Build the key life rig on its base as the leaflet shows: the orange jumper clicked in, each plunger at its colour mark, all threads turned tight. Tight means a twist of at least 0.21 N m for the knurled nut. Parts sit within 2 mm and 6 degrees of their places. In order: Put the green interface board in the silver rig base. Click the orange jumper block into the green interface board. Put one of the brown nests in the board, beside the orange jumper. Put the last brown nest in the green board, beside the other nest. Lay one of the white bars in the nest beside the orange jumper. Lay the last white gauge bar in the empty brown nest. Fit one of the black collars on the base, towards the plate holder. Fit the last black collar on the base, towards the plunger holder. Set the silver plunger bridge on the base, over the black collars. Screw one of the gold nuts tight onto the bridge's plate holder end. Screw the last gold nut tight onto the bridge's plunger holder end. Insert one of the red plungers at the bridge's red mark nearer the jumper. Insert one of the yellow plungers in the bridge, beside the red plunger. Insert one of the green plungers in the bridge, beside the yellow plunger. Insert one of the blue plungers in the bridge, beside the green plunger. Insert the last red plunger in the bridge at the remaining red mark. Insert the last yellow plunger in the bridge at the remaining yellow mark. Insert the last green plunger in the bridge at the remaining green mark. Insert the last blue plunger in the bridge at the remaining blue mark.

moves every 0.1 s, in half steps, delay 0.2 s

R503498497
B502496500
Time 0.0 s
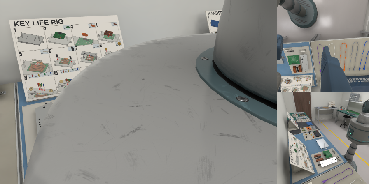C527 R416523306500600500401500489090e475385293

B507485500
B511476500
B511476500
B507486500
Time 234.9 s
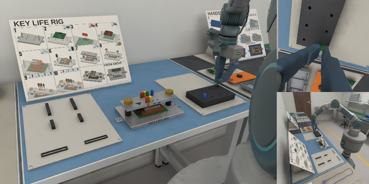C527 R582589450500600500454500589008e563472373

R428466452
R416474445502500501500
R414476444
R413478442
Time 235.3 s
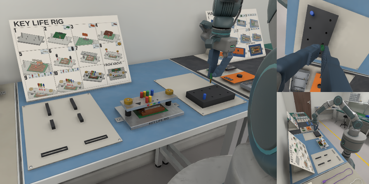C527 R572581444500600501454499589008e557462366

R412480444
R412484444502500501500
R412486444
R413486442
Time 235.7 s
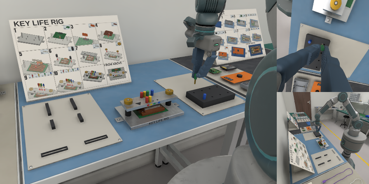C527 R554577432500600502454498589008e548452358

R414488444
R413492442500500503500
R413496445
R418504446
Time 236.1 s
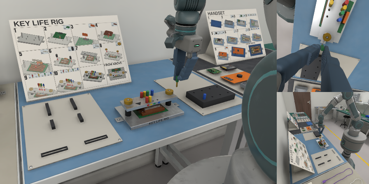C527 R532575419500600503454497589008e539445350

R425512452
R451522468
R477528484
R495520493
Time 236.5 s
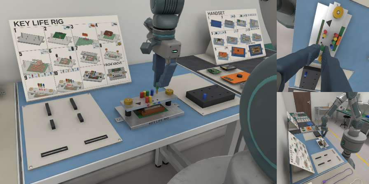C527 R515577408499600503454497589008e531442344

hold
hold
hold
hold
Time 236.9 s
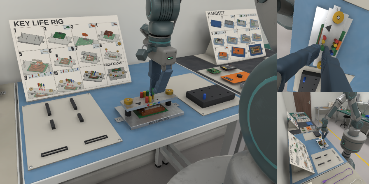C527 R514580407499600503455497589008e529443346

hold
R503498500
R506498499
hold
R501498498
hold
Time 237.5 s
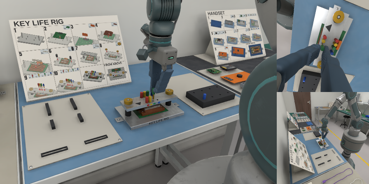C527 R514580407498600503454497589008e529443346

hold
R498502499500500503500
R497506497
R500508497
R500508497
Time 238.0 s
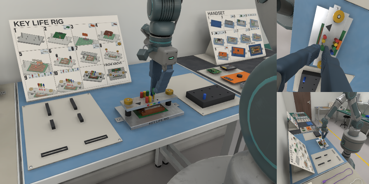C527 R514580407498600503454497589008e529443346

hold
R501500498
hold
hold
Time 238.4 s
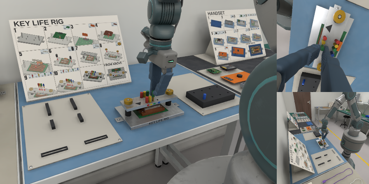C527 R514583407497600503454496589008e529444347

R501506498
R501512498
R500516497
R500512497
R501508498
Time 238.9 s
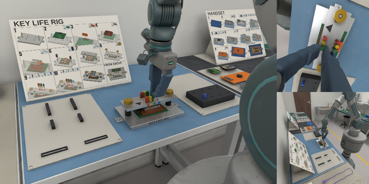C527 R514584407497600503454496589008e529445349

R501502498500500500509
hold
hold
hold
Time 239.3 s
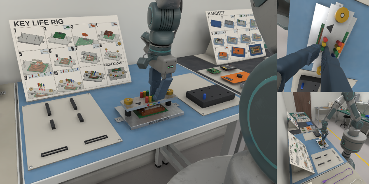C527 R514587407497600503455496589010e529446350

hold
hold
R500480500
R502464501
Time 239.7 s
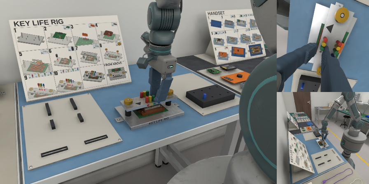C527 R514587407497600503455496589017e528446350

R516458505
R537464512
R564478523
R584492529498500499500
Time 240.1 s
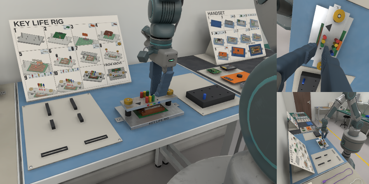C527 R514582408497600503454496589017e530443347

R596502534
R597508532498500496500
R597510532
R596514531500500497500
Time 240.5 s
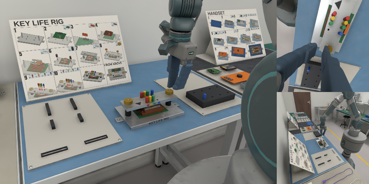C527 R532579414497600502454497589017e538444349

R591518530500500497500
R583520528
R562520522500500497500
R540518511
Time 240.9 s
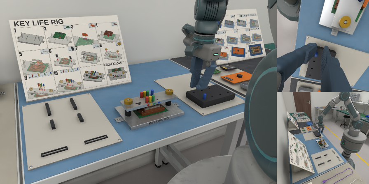C527 R552582421499600501454499589017e548449355

R515510504
R503502500
hold
hold
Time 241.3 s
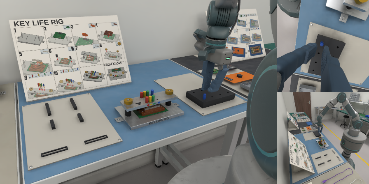C527 R562586425499600500454499589017e553453359

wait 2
R497496497
hold
R497498497
hold
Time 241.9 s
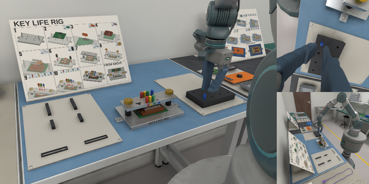C527 R562586425500600500454499589017e552453359

hold
R498510499
R500524497
R500532497
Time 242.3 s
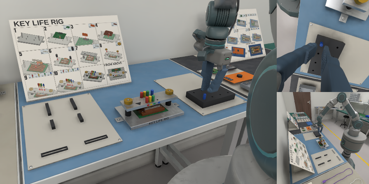C527 R561586425500600501454499589017e552453359

R500528497
R500514497
R501504496
hold
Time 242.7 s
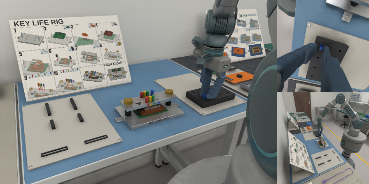C527 R562593424500600500454500589017e553456362

hold
R497496497500500500490
hold
hold
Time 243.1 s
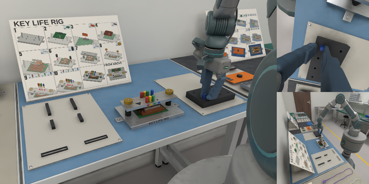C527 R562593424500600501454499589017e553457362

hold
hold
hold
hold
